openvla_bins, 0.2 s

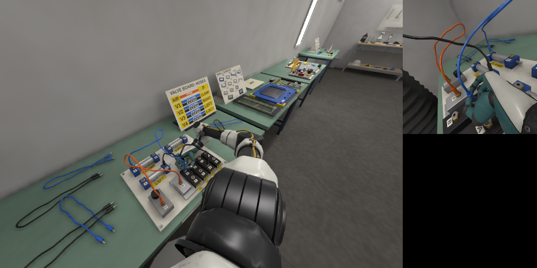R -83 186 695, 2 93 -36, -100 1 -3, 0, tips 19 36 104, 19 58 108, 7 45 62, -10 43 56, -22 42 51. Base. Head -64 40. Camera 661, 1 -76 -65

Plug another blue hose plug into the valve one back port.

127 128 129 128 128 128 0 128 128 128 128 128 128 128 128 128 128 128 128 128 128 128 128 128 128 128 128
